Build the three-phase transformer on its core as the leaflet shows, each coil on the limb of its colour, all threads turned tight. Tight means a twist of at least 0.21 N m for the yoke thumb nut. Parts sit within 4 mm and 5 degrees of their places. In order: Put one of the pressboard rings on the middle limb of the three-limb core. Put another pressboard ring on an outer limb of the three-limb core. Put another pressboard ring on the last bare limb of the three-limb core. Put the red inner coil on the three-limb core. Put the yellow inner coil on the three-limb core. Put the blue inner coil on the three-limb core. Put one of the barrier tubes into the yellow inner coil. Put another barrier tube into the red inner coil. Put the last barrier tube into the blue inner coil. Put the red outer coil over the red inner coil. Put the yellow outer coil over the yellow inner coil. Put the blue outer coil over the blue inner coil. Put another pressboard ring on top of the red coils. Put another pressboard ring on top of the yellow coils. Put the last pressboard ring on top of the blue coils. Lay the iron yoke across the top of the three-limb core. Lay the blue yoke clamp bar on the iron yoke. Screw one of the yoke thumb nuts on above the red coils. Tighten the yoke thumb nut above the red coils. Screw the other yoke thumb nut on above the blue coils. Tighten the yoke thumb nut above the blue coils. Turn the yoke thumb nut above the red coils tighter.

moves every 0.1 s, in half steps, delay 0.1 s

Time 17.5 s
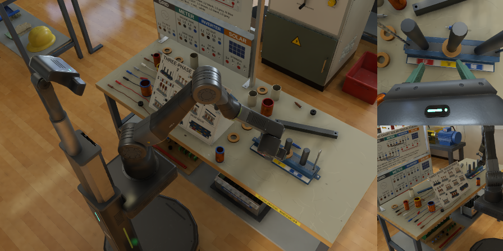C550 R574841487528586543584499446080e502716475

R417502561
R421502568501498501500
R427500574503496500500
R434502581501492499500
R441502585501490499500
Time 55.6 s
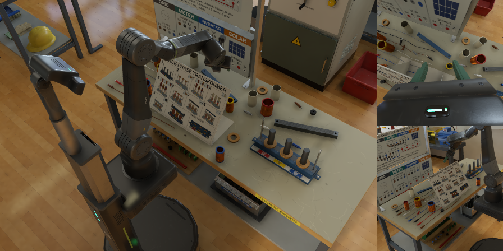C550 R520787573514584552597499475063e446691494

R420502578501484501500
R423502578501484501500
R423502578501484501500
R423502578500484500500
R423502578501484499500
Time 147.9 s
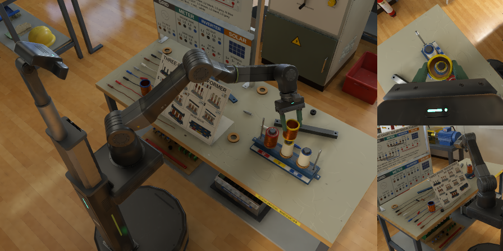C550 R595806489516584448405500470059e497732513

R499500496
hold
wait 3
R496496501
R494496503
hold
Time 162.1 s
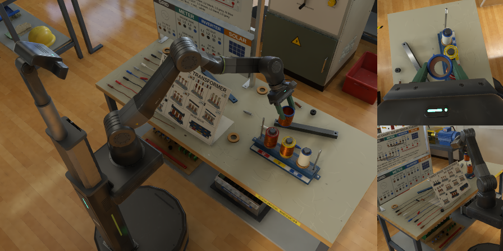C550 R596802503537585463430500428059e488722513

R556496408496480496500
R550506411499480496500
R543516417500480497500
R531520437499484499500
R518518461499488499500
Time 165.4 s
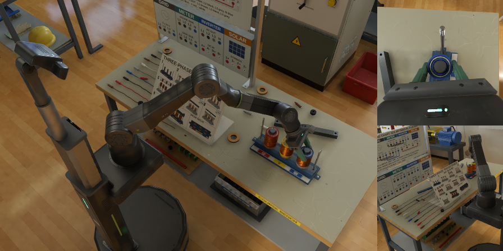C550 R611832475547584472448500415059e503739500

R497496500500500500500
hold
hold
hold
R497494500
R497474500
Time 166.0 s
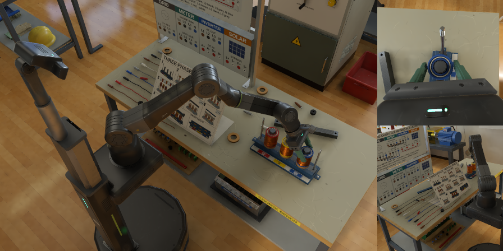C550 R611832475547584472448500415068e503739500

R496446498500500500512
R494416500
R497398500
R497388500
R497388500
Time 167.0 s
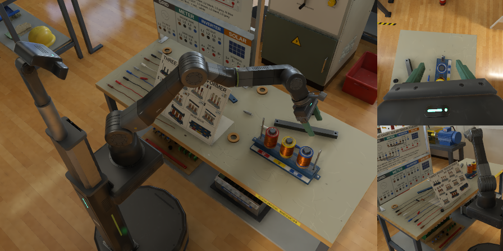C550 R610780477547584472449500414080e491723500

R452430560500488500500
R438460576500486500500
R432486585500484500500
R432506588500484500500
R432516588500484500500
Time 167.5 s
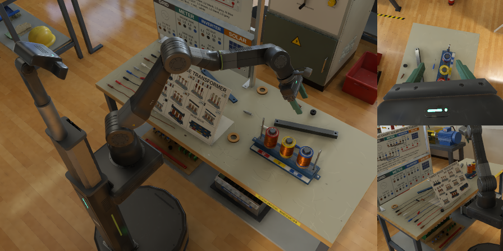C550 R595771497550584478461500408080e475709506

R432522588500484500500
R430522586501484499500
R430524586503484500500
R430524586501482501500
R432524588500482500500
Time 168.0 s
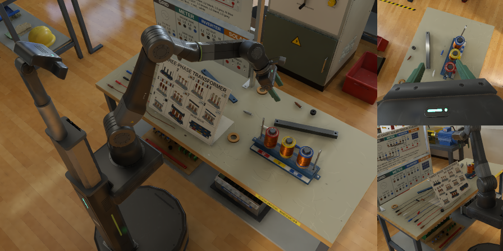C550 R578778521553584487475501403080e460701511

R432522588500484500500
R430524586501484501500
R430524586501484501500
R430524586500484500500
R432524588500484500500
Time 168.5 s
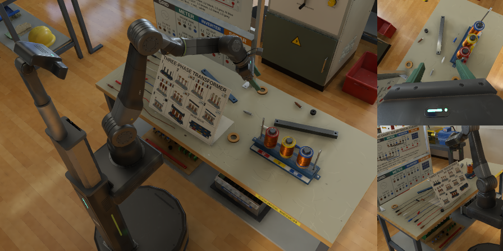C550 R560785545555583495490500400080e450697516

R432526588500482500500
R432524588500482500500
R430524586501484501500
R432524585501484501500
R432524585501484501500
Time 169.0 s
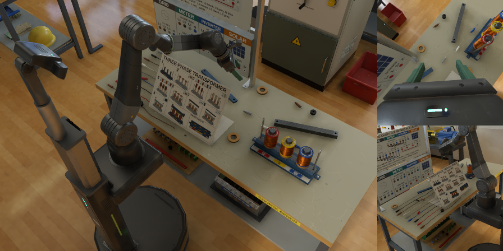C550 R542792569555584503506500400080e443697523

R433524586500482500500
R432524588500482500500
R430526586501484501500
R432526585503484500500
R432524585501484499500
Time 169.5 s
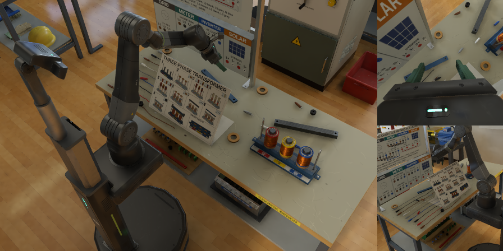C550 R524799593554583512521500402080e439699532

R432524585500484500500
R432524585501482501500
R433524586501482501500
R432524585501484501500
R432524585500484500500
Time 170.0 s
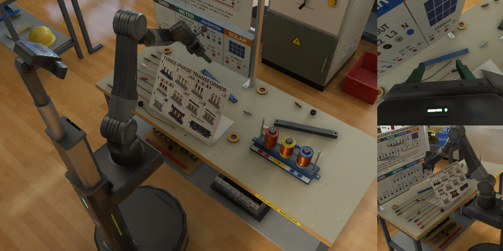C550 R506806617551584520536500407080e434703543

R432524585500482500500
R432524585501482501500
R432524585501484501500
R432524585501484499500
R432524585501482499500
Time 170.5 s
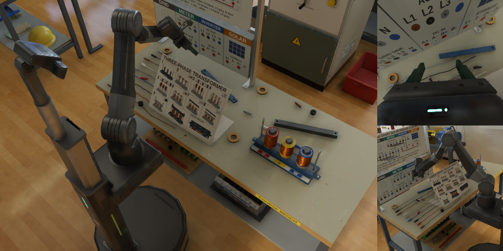C550 R487813641548583527549500413080e429711557

R432524585501482501500
R433524583501484501500
R433524583501484501500
R433524583500482500500
R433526583500484500500
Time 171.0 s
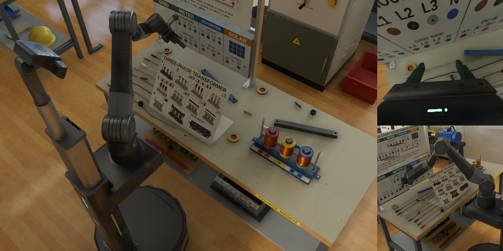C550 R469820664543584534563500422080e422721570

R435530582501484501500
R436538581503484500500
R439548575501484499500
R446560565500486500500
R458566551501490501500
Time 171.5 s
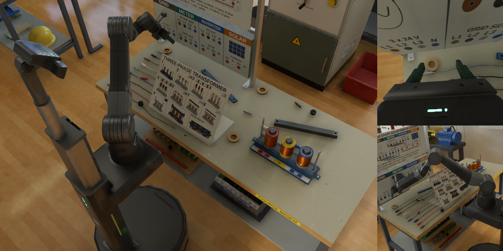C550 R452833686538584540573499432080e414738584

R475558529503494500500
R491542511
R499520501
R499506499
hold
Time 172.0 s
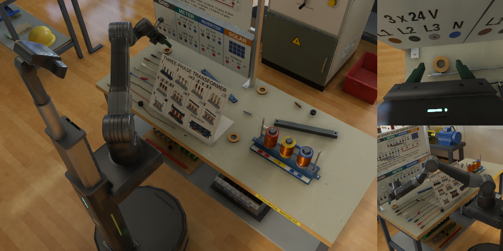C550 R449843691537583541575500433080e413746589

hold
hold
hold
R502496496
R504496493
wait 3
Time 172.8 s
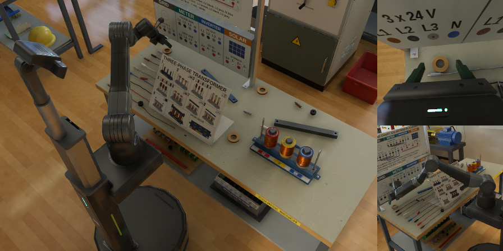C550 R449843690537583541575500433080e413746589

R504516504
R508536509499500501500
R510548510
R510544510
R507538504
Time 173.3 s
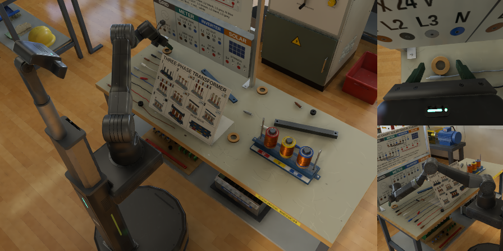C550 R451851692536584541575500433080e414754592

R503528500
R500514497
hold
hold
R500496497500500500466
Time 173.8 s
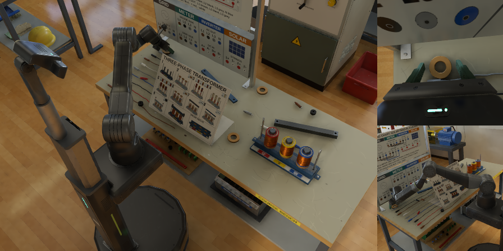C550 R452856693536584541575500433080e415757593

hold
hold
hold
R501498499
hold
R500498497
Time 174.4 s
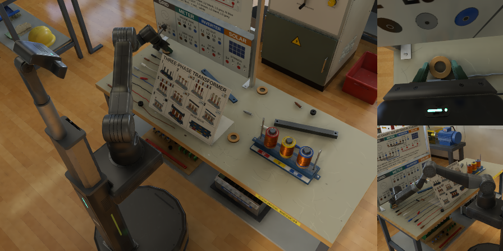C550 R452856693536584541575500433057e415757594

hold
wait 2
R505478487501502499500
R509458475501508499500
R524448450501520499500
R537452426503530497500
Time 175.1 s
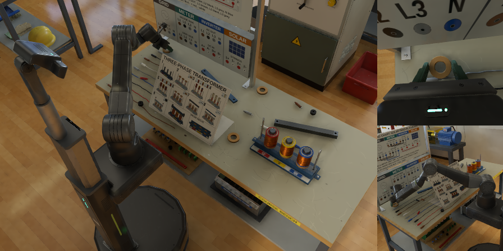C550 R454849688540583539570500428057e415749590

R549456412503534497500
R554458409501536499500
R561460408500538500500
R563462407499538501500
R561462408499536501500
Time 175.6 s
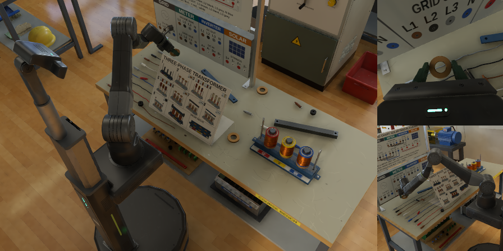C550 R469839664551582525542501409057e421733580

R563464407499536501500
R563464407499536501500
R561464408499536501500
R563464409499534501500
R563464409497534503500
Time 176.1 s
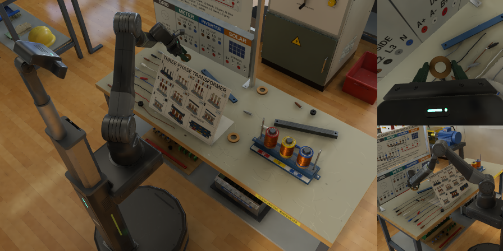C550 R485829639555583507511501401057e428722570

R563464409498534504500
R563464409500532503500
R566464409500530503500
R565466412499530501500
R567472414500528500500
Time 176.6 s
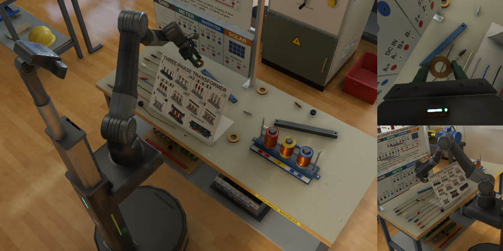C550 R503820616552585490482500402057e436714559

R570478414499526499500
R573478414499524499500
R573482414499522499500
R571484415500520497500
R571484415499520496500
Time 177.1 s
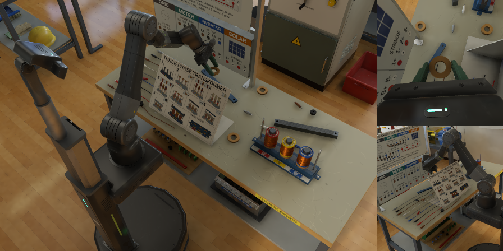C550 R524815590549584478459500409057e446710549

R571484415499520496500
R571484415499518496500
R571484415497518497500
R571484415499518499500
R571484415499520499500
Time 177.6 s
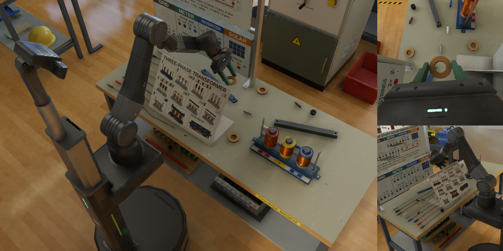C550 R541811570546583470445500416057e456710541

R570482414497520497500
R568484415497518497500
R570484417499518496500
R570482417499518499500
R568482415499518499500
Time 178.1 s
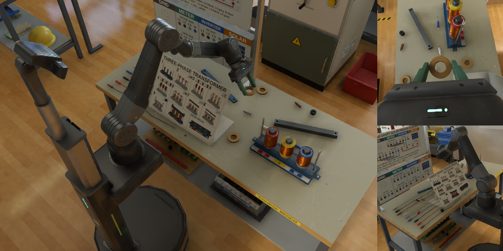C550 R561807547541582461431500428057e467712534

R568484415499518499500
R567486417497518497500
R564490414499520499500
R560494409499522499500
R549508406500526500500
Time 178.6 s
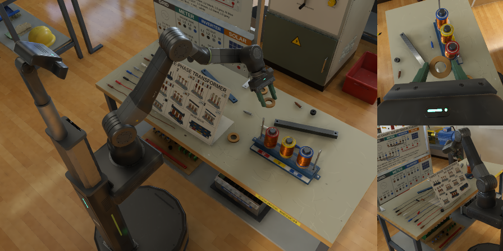C550 R579805523534581453419500442057e480719526

R536522407503528500500
R509544417503530500500
R483558433504530502500
R473554460504524502500
R475538480503516500500
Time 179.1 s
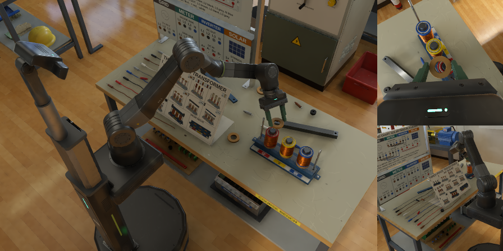C550 R581817504520583449406500465057e489725520

R483518494
R493504498500502500500
hold
hold
hold
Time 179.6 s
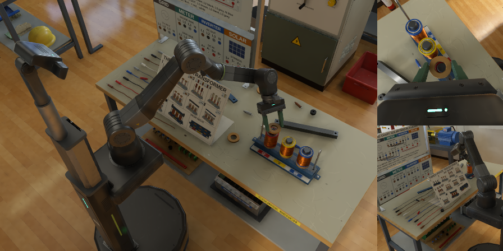C550 R579819503518584448405500468057e490726520

hold
R494496503
hold
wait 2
R494506500
R493514498
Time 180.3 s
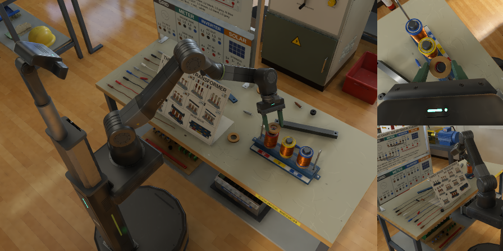C550 R579820503518584448405500468057e489726520

R493518498
R496516498
R497514500
R497512500
R497506500
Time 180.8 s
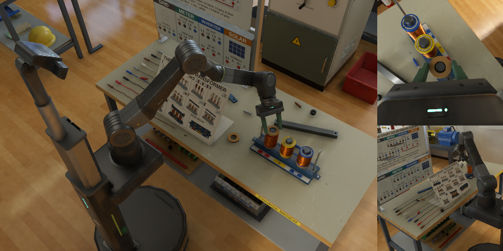C550 R578824503518584448405500468057e491727520

hold
hold
R497500500500500500510
hold
hold
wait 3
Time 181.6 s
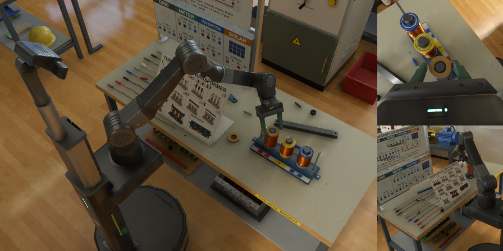C550 R578825503517584448405500468067e491728520

R494484500
R491464503500502500500
R474456516503508500512
R451462539503518500500
R439474561503528500500
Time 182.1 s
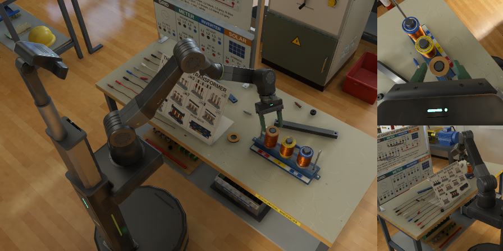C550 R575818505515584448404500472067e486723522

R439490578504534502500
R442502584504536502500
R442508581501538501500
R438510576500538500500
R432508571500538500500
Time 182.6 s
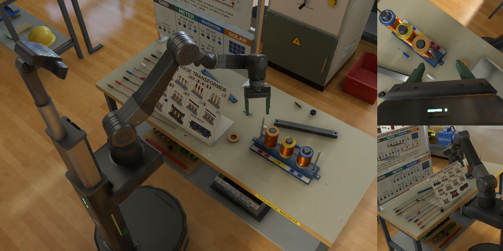C550 R559817526499585448400500504079e483724532

R428506566499538501500
R427502565499538501500
R427502565500538503500
R425500566500538503500
R425500566499538501500
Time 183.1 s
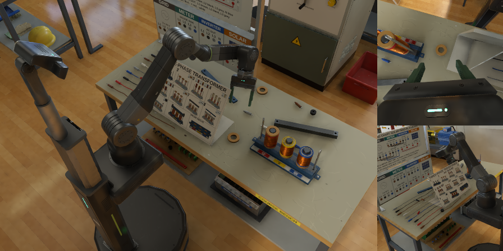C550 R541819545480585451407500538079e478725541

R424498568499538501500
R425498566500538500500
R428500564500536500500
R439500552500530503500
R457500539500522503500
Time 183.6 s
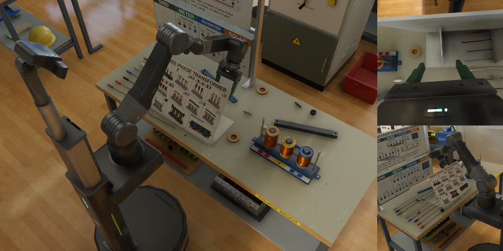C550 R521819562465584459425501566079e472724546

R474500522501514501500
hold
R497498500500502500500
hold
hold
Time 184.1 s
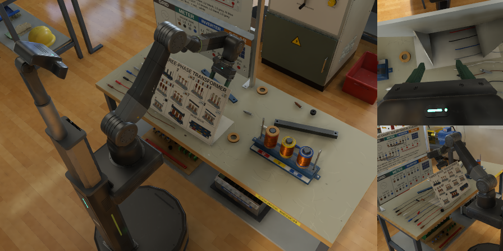C550 R517819567460584462431500572079e471724547

hold
hold
R499500499
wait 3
B500496500
B500486500
B500473500
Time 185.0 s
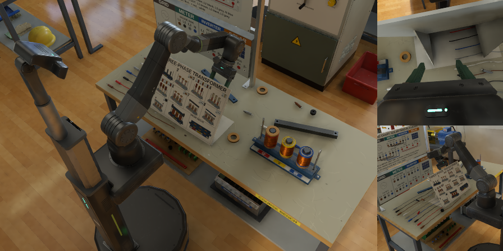C550 R518819566461584462431500572079e473724546

B500459500
B499449500
B499442500
R499498496 B500440500
B500442500
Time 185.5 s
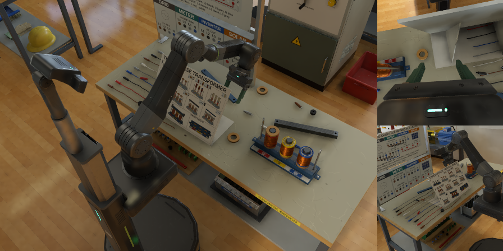C550 R539819547460584462431500572079e493724527

B500448500
B500457500
B500469500
B499483500
hold
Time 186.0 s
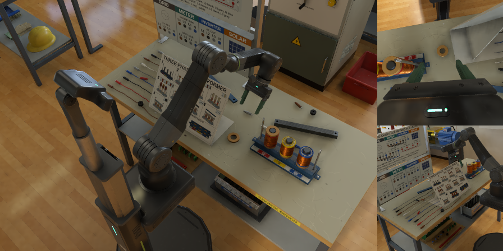C550 R555819533460584462431500572079e508724514

hold
hold
hold
hold
hold
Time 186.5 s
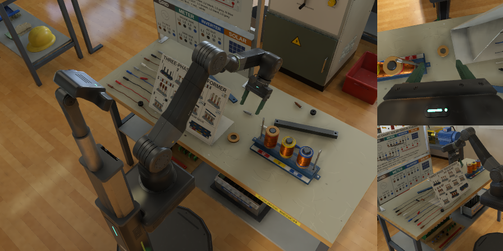C550 R554819533460584462431500572079e508724514

hold
R499474499
R499444499501500499500
R499416499504500496500
R497400500506500494500
R499392501509500492500
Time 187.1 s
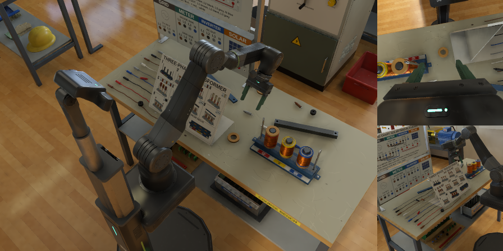C550 R554806533462585464431500572079e503717509

R501392501510500487500
R501392501512500486500
R499396501513504488500
R494412497510516490500
R489438491506528494500
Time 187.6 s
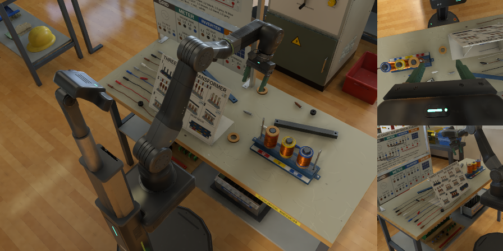C550 R555777534471592474433500574079e493706499

R486476488501534499500
R485510487499536501500
R482532487497538506500
R480538488496536510500
R482542487495536513500
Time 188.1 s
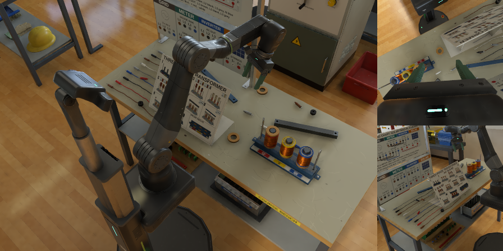C550 R551777531464592484461500592079e493704495

R483544488495534515500
R482544490497534517500
R483546491498534516500
R482546490500536511500
R483548488498538507500
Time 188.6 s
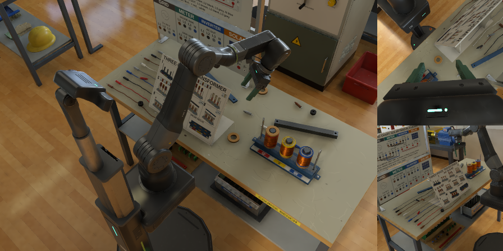C550 R547789528448585496492500600079e498706493

R485550490500538503500
R486550491501536501500
R486550491500538500500
R487550490500538500500
R487550490501538499500
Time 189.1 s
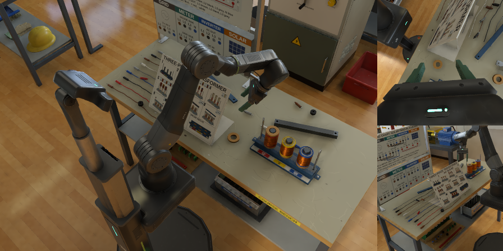C550 R543803526447584515528501596079e499705489

R487552490501538499500
R487552490500538500500
R489552488500538500500
R489552488500538497500
R487552490500538497500
